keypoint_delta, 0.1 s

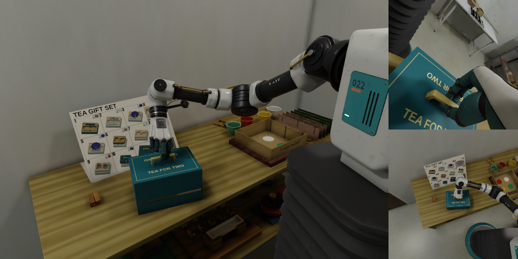R -125 503 835, -13 99 -5, 28 -1 -96, 8, tips 14 33 124, 23 56 126, 6 57 125, -10 43 56, -22 42 51. Base. Camera 673, -1 43 90, 100 3 0

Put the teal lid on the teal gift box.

R499514500505500493500500508t503520493i498487495m500492495r500500500l501499500 B500500500
